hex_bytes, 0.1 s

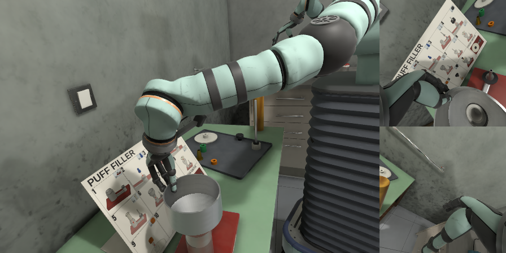R 478 91 1163, 0 100 0, -74 0 68, 81, tips 13 -10 103, 18 89 104, 3 90 105. L -83 293 376, 23 95 -20, 72 -30 -62, 0, tips 15 -33 104, 20 -44 106, 4 -43 105. Base. Camera 489, -5 38 92, 99 13 0

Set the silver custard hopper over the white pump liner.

7FC7FE800800800800000800800800800800800800800800800800800800800800FFF80080080080A7ED8087FB7F0804800800800
